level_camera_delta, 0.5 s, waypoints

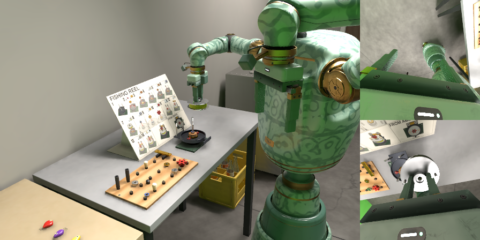R 65 478 1419, 0 100 0, 54 0 84, 32. L 197 270 659, 0 100 0, -30 0 95, 110. Base. Camera 670, -1 38 92, 100 4 0

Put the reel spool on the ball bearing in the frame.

R470522415500501499486 L500500500 B500500500
